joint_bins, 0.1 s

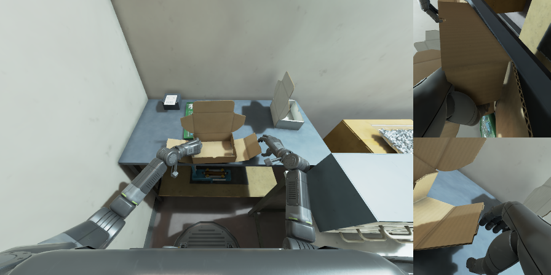R joints 3 8 16 96 40 -46 -31, 511 -304 49, 42 14 -90, 90 10 43, 60, tips 15 9 124, 21 85 126, 4 85 125, -13 85 122, -27 87 109. L joints 18 19 -34 87 41 -32 -84, 536 70 29, 80 3 -60, -5 100 0, 0, tips 17 -44 121, 21 -57 125, 4 -56 124, -13 -56 123, -28 -56 109. Torso joints 396. Base. Head 0 50. Camera 67 -1 664, 64 0 -77, 0 -100 0

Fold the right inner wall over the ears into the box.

128 128 128 128 128 128 128 161 128 128 128 128 128 128 128 128 128 128 128 128 128 128 128 128 128 128 128 128 128 128 1 128 128 128 128 128 128 128 128 128 128 129 128 128 128 128 128 128 128 128 128 128
